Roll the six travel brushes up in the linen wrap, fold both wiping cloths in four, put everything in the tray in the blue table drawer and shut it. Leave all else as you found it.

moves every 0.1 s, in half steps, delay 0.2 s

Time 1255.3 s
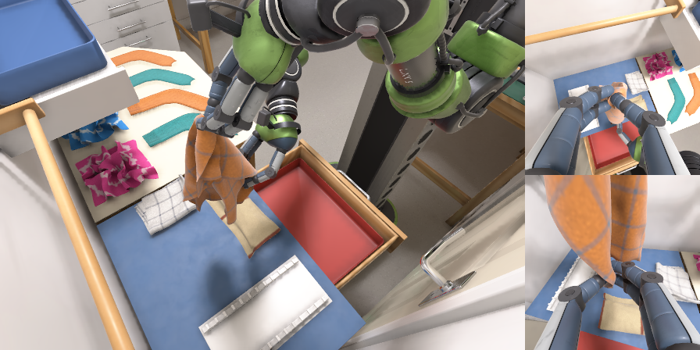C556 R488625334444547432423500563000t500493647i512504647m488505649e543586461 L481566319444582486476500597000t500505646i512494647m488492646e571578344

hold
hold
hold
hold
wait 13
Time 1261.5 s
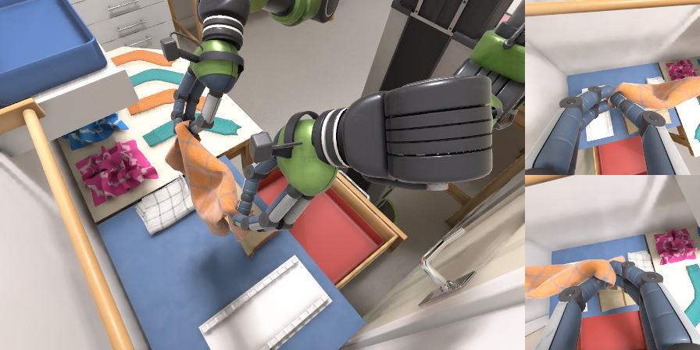C556 R464591338449579464448505585000t500493647i512504647m488506649e528584438 L491586296440576477465500594000t500505646i512494647m488492646e586583346

Lt500521500i500480500m500482502
Lt500522501i500480501m500483502
Lt500513500i500488500m500491500
Lt500505500m500496500
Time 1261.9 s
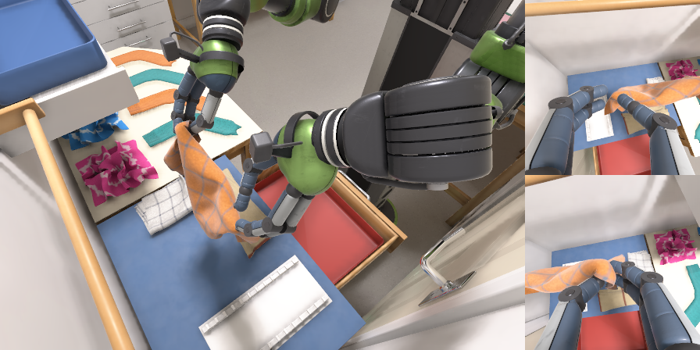C556 R464591338449579464448505585000t500493647i512504647m488506649e528584438 L491586296440576477465500594029t500523646i512478647m488477647e586583346

R500498503498500499500 Li500499500
hold
hold
hold
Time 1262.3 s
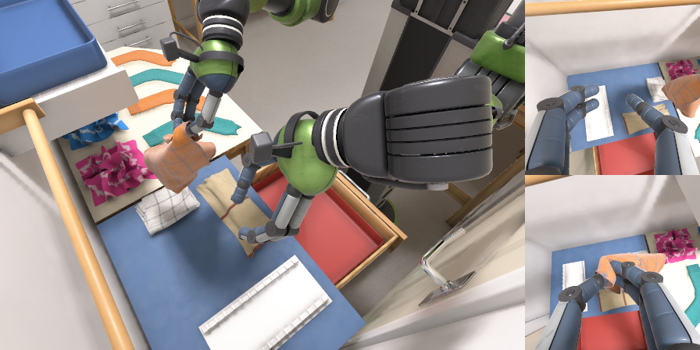C556 R464591338450579464448506585000t500493647i512504647m488506649e528584438 L491586296440576477465500594038t500528646i512473646m488474647e586583346

hold
hold
hold
hold
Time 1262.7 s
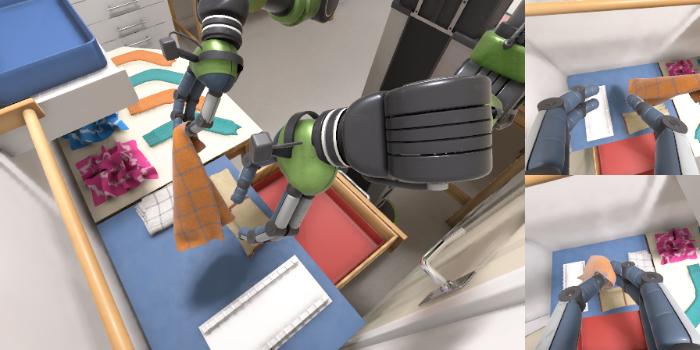C556 R464591338450579464448506585000t500493647i512504647m488506649e528584438 L491586296440576477465500594038t500528646i512473647m488474647e586583346

hold
hold
hold
hold
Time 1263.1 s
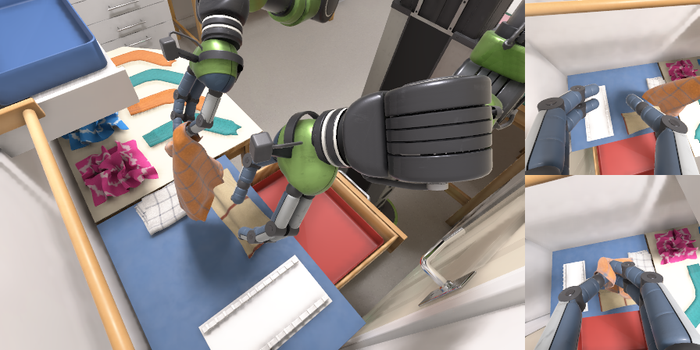C556 R464591338450579464448506585000t500493647i512504647m488506649e528584438 L491586296440576477465500594038t500528646i512473647m488474647e586583346

hold
hold
hold
hold
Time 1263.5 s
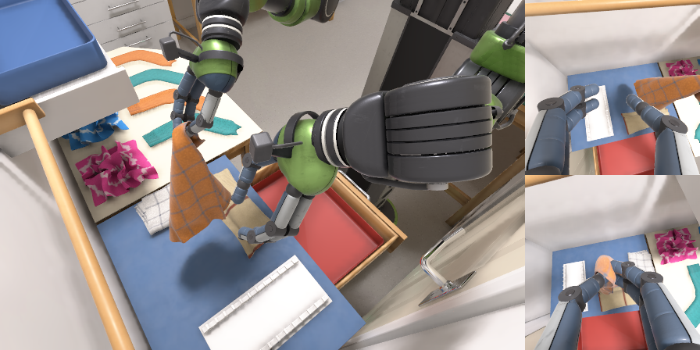C556 R464591338450579464448506585000t500493647i512504647m488506649e528584438 L491586296440576477465500594038t500528646i512473647m488474647e586583346

hold
hold
hold
hold
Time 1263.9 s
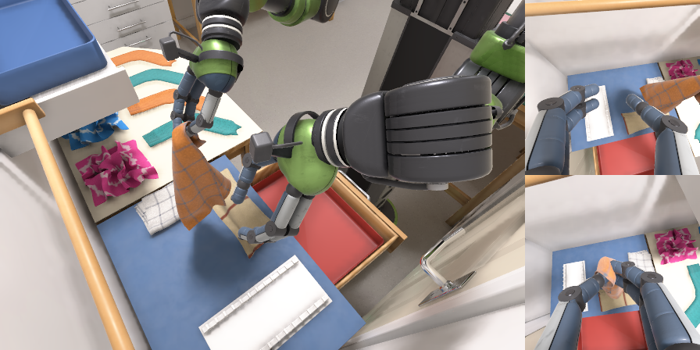C556 R464591338450579464448506585000t500493647i512504647m488506649e528584438 L491586296440576477465500594038t500528646i512473647m488474647e586583346

hold
hold
hold
hold
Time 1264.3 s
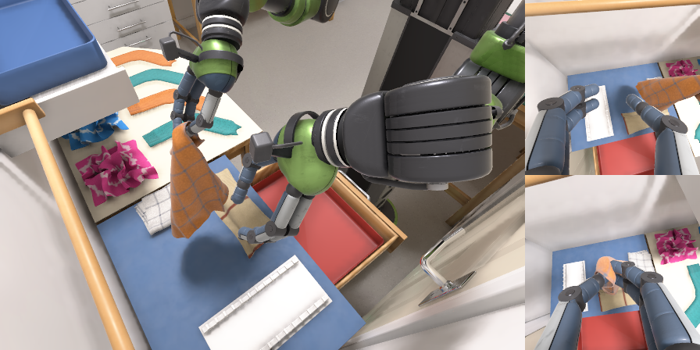C556 R464591338450579464448506585000t500493647i512504647m488506649e528584438 L491586296440576477465500594038t500528646i512473647m488474647e586583346

hold
hold
hold
hold
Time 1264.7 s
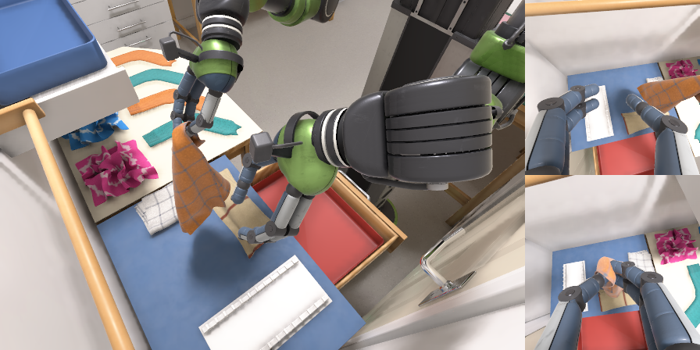C556 R464591338450579464448506585000t500493647i512504647m488506649e528584438 L491586296440576477465500594038t500528646i512473647m488474647e586583346

hold
hold
hold
hold
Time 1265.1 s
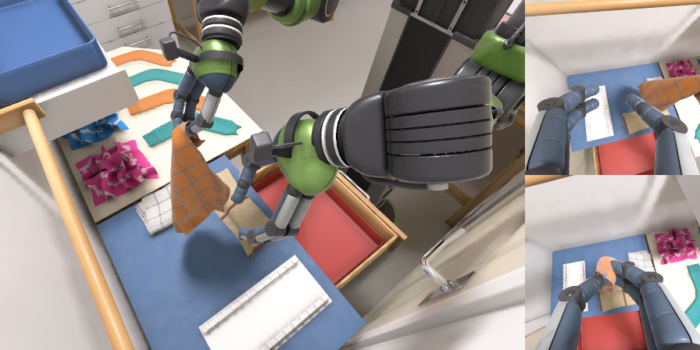C556 R464591338450579464448506585000t500493647i512504647m488506649e528584438 L491586296440576477465500594038t500528646i512473647m488474647e586583346

hold
hold
hold
hold
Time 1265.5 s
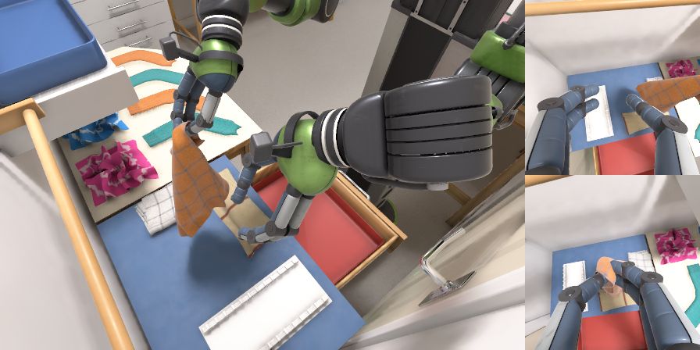C556 R464591338450579464448506585000t500493647i512504647m488506649e528584438 L491586296440576477465500594038t500528646i512473647m488474647e586583346

hold
hold
hold
hold
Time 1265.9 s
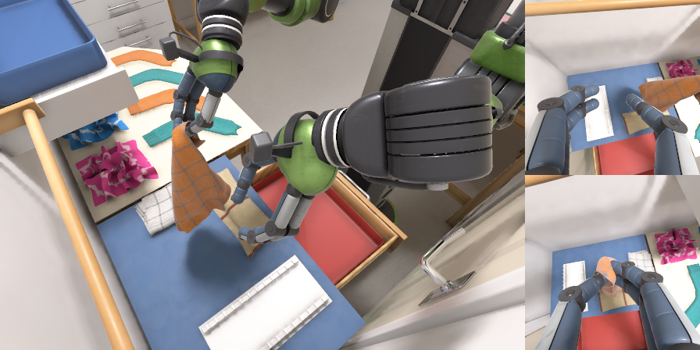C556 R464591338450579464448506585000t500493647i512504647m488506649e528584438 L491586296440576477465500594038t500528646i512473647m488474647e586583346

hold
hold
hold
hold
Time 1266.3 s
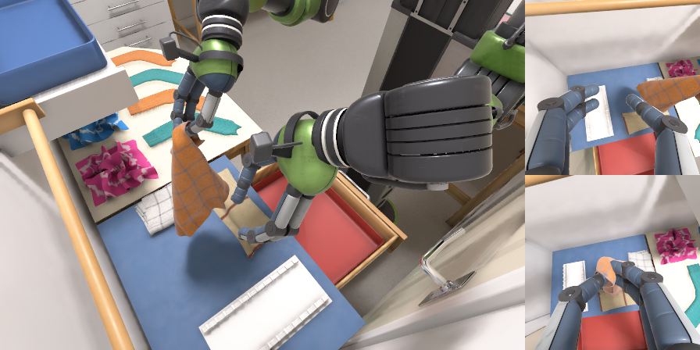C556 R464591338450579464448506585000t500493647i512504647m488506649e528584438 L491586296440576477465500594038t500528646i512473647m488474647e586583346

hold
hold
hold
hold
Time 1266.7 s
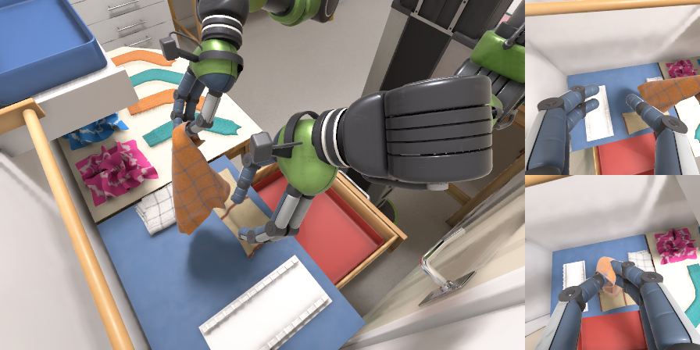C556 R464591338450579464448506585000t500493647i512504647m488506649e528584438 L491586296440576477465500594038t500528646i512473647m488474647e586583346

hold
hold
hold
hold
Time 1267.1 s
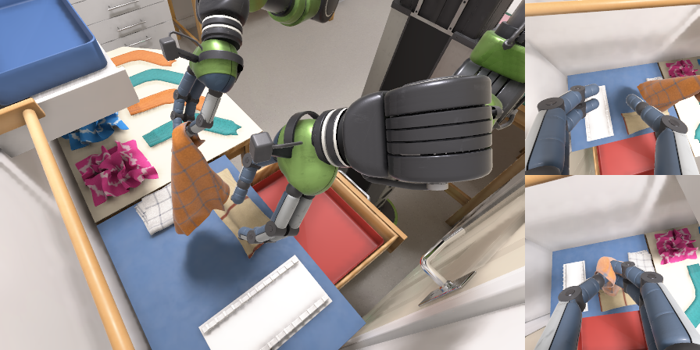C556 R464591338450579464448506585000t500493647i512504647m488506649e528584438 L491586296440576477465500594038t500528646i512473647m488474647e586583346

hold
hold
hold
hold
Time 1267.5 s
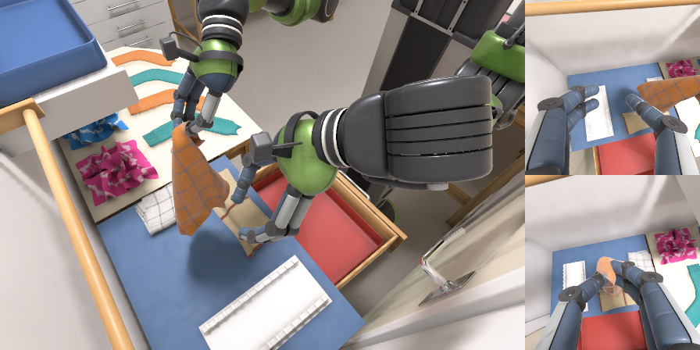C556 R464591338450579464448506585000t500493647i512504647m488506649e528584438 L491586296440576477465500594038t500528646i512473647m488474647e586583346

hold
hold
hold
hold
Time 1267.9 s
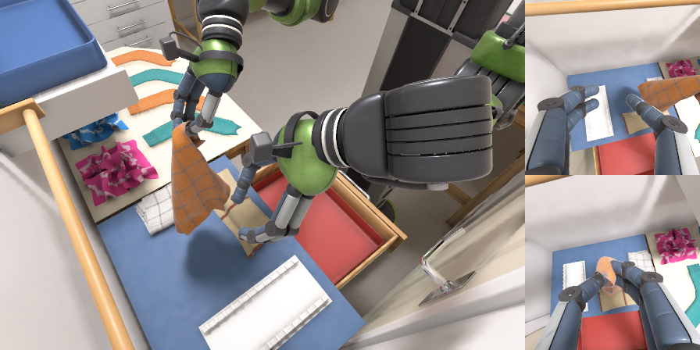C556 R464591338450579464448506585000t500493647i512504647m488506649e528584438 L491586296440576477465500594038t500528646i512473647m488474647e586583346

hold
hold
hold
hold
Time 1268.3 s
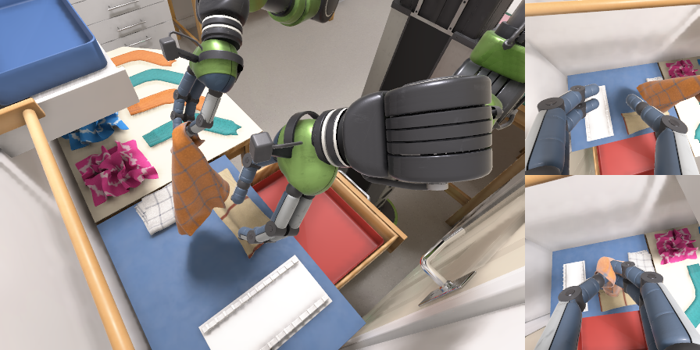C556 R464591338450579464448506585000t500493647i512504647m488506649e528584438 L491586296440576477465500594038t500528646i512473647m488474647e586583346

hold
hold
hold
hold
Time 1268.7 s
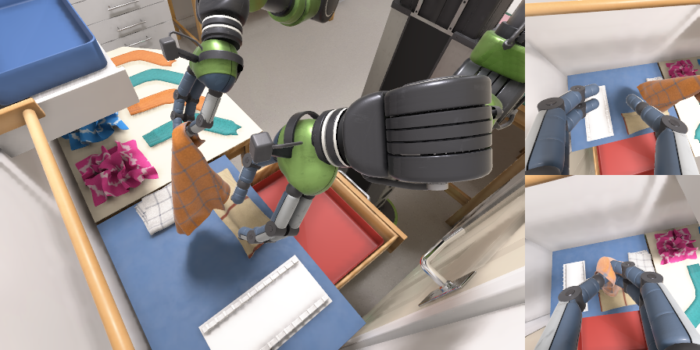C556 R464591338450579464448506585000t500493647i512504647m488506649e528584438 L491586296440576477465500594038t500528646i512473647m488474647e586583346

hold
hold
hold
hold
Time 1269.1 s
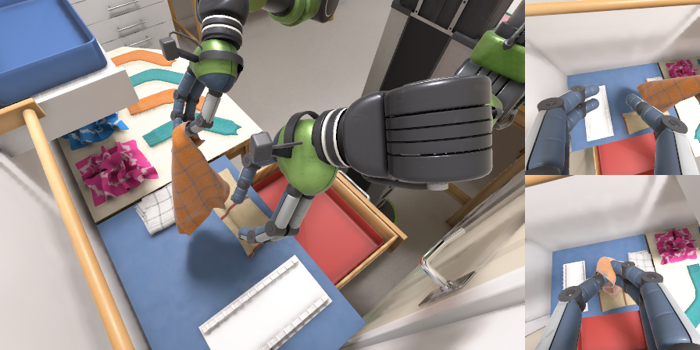C556 R464591338450579464448506585000t500493647i512504647m488506649e528584438 L491586296440576477465500594038t500528646i512473647m488474647e586583346

hold
hold
hold
hold
hold
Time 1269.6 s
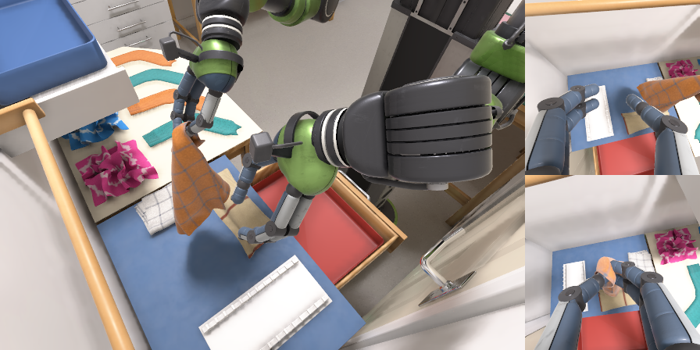C556 R464591338450579464448506585000t500493647i512504647m488506649e528584438 L491586296440576477465500594038t500528646i512473647m488474647e586583346

hold
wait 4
R502496501 L504504505499500502500
R502494501 L506510509
R502488501 L507518515499502504500
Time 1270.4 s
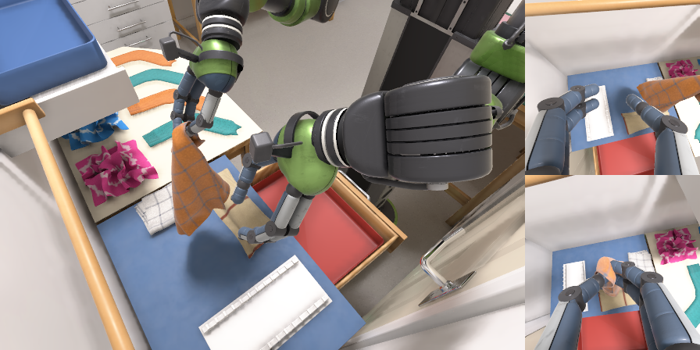C556 R464591338450579464448506585000t500493647i512504647m488506649e528584438 L491586296440576477465500594038t500528646i512473647m488474647e586583346

R502484501 L509524519498502506500
R500482503 L512530521497504508500
R499480502 L514534522496504509500
R499480502 L514536525498504510500
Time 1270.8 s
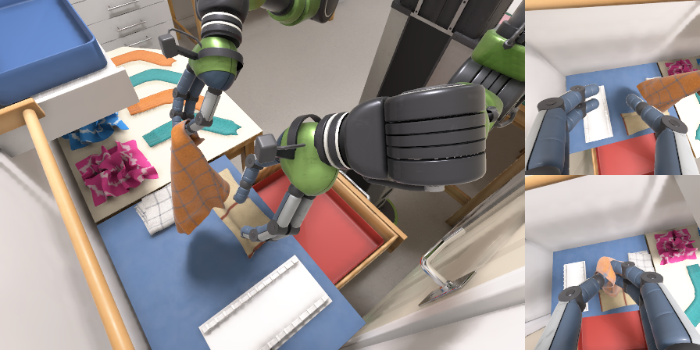C556 R464590338450579464448506585000t500493647i512504647m488506649e528584437 L492589297438575477465500594038t500528646i512473647m488474647e588584349

R500478500 L514536525499504509500
R500478500 L513536524497504508500
R500478500 L514536522497504508500
R499480502 L514536525497504508500
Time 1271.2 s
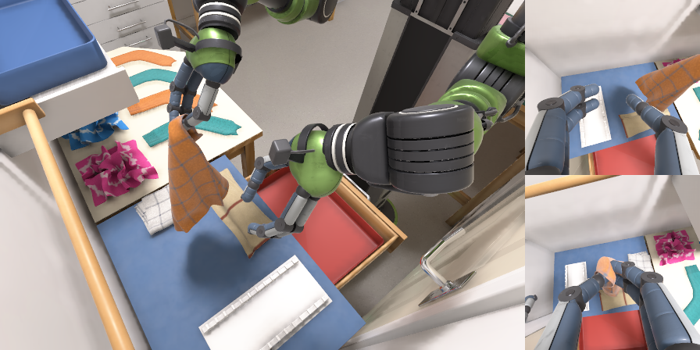C556 R464586338450579464448506585000t500493647i512504647m488506649e527584436 L494596301433571478468500595038t500528646i512473647m488474647e594586355

R500480503 L513534524499502509500
R500480503 L512536525499502509500
R500478503 L512536525496502509500
R500478500 L510534527496504509500
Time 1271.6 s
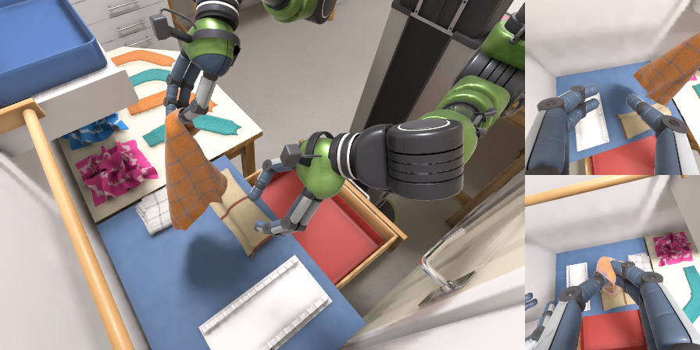C556 R463582338450579464448506585000t500493647i512504647m488506649e525583434 L496603306429567478470499595038t500528646i512473647m488474647e601587362

R500478500 L509534529496504509500
R500478500 L506532529499502509500
R499476502 L505534531499502509500
R499474502 L503532531497502508500
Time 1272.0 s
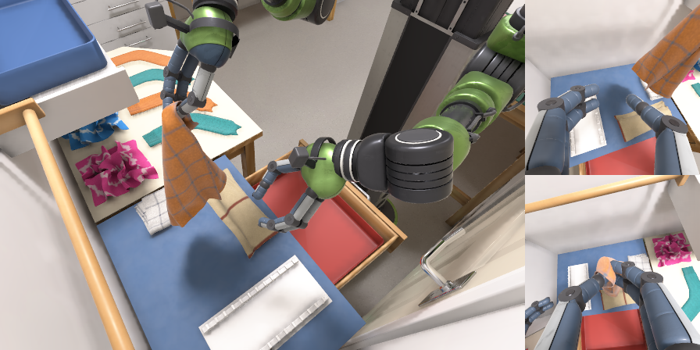C556 R463579337450579464448506585000t500493647i512504647m488506649e524582432 L498609310425563478472500596038t500528646i512473647m488474647e605587366

R499476502 L501530533496502509500
R499476502t500516492 L499528533496500509500
R499476502 L497526535498500510500
R500474500 L495526535499500509500
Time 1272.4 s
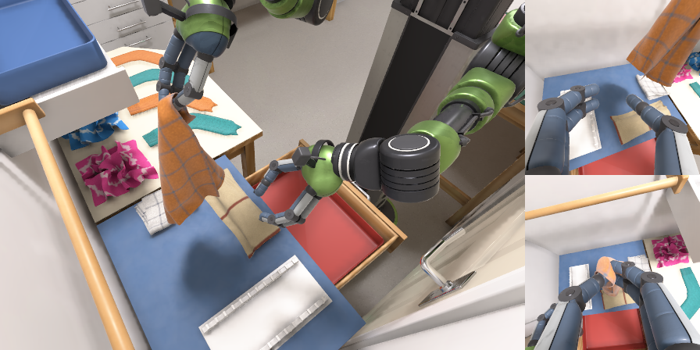C556 R463575337450579464448506585000t500493647i512504647m488506649e523582430 L498615315422558478473500596038t500528646i512473647m488474647e609586370

R500474500 L495528535499500509500
R500474500 L495526535497500508500
R500476503 L496526537497500508500
R500476503 L495526535497500508500
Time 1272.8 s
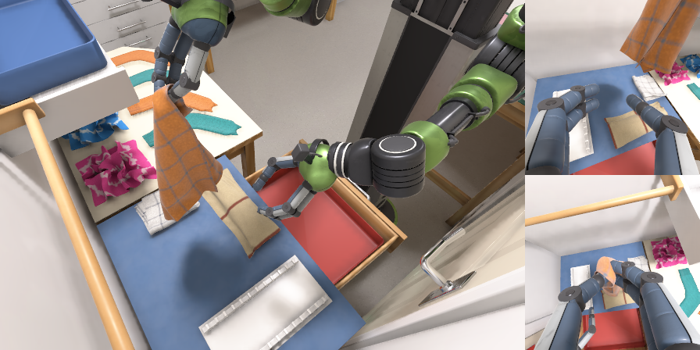C556 R462571337450579464448506585000t500493647i512504647m488506649e521581428 L496620321419553477473500596038t500528646i512473647m488474647e613586372

R500478503 L497524532499500509500
R500482500 L497518525499500509500
R500486500 L499512519
L499506512
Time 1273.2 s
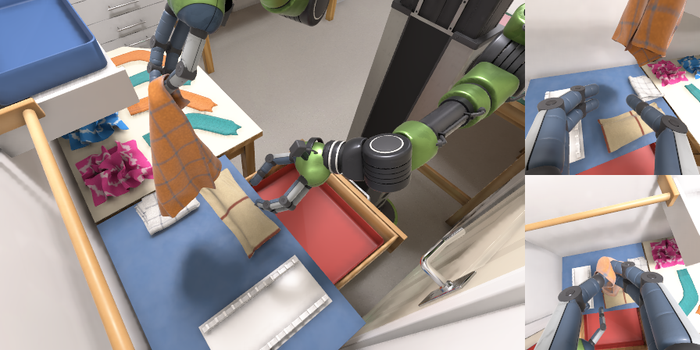C556 R462566337450579464448506585000t500493647i512504647m488506649e519579425 L495625327416548476473500596038t500528646i512473647m488474647e617585374

hold
hold
hold
hold
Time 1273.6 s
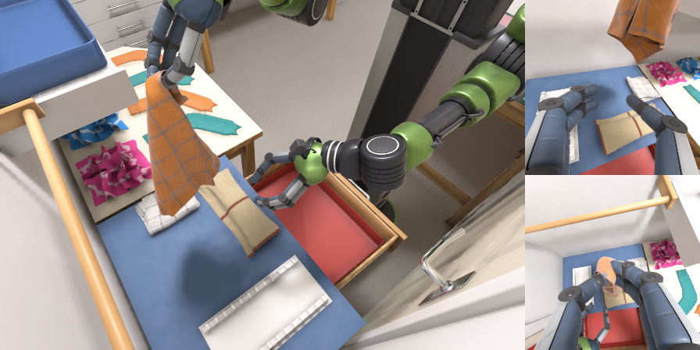C556 R462565337450579464448506585000t500493647i512504647m488506649e519579425 L495627329415547476473500596038t500528646i512473647m488474647e617585374

hold
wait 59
R503498502500498500500 L503498500499502502500
R505498503500494500500 L504500498499504502500
R508498506499492502500 L506500495500508503500
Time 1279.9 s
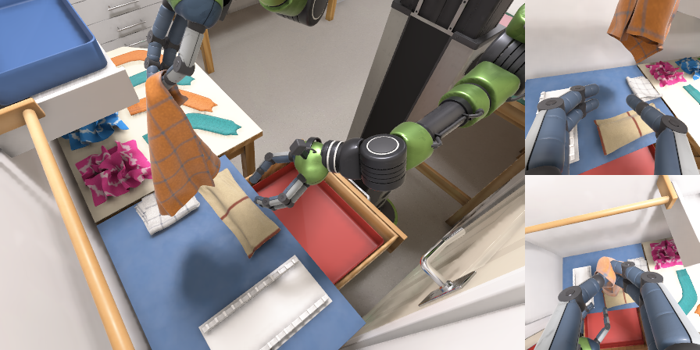C556 R462565337450579464448506585000t500493647i512504647m488506649e519579425 L495627329415547476473500596038t500528646i512473647m488474647e617585374

R510498507499488502500 L509500491499510504500
R511498508496486502500 L509500487499512504500
R513498506496486502500 L512502486499512504500
R513500506497486500500 L512502486499514504500
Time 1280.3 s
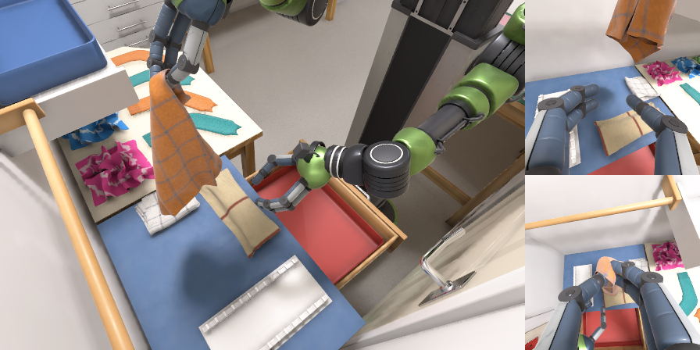C556 R463565337451578461443506582000t500493647i512504647m488506649e519579426 L496627328413545480478500597038t500528646i512473647m488474647e616586374

R513500506499484502500 L511502488499514504500
R513498506499484502500 L509500487498514506500
R511498508496484502500 L509500487498512506500
R511498508496484502500 L512502486499512504500
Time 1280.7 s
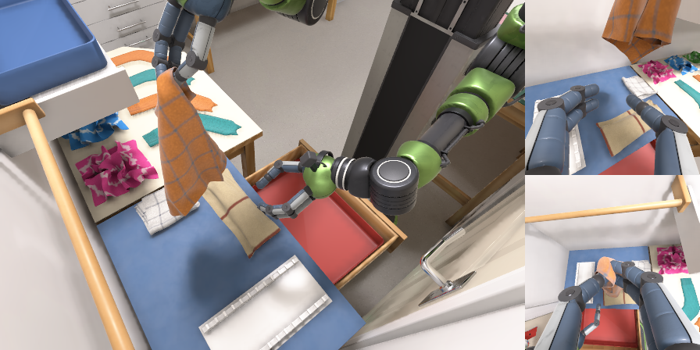C556 R465565338455577455435507576000t500493647i512504647m488506649e519580428 L498627325410542488486500599038t500528646i512473647m488474647e613586373

R513500506497484500500 L512500486499512504500
R513498506497484500500 L511502488501514506500
R513500506499486502500 L509502487501514506500
R513500506498486503500 L506502487499514504500
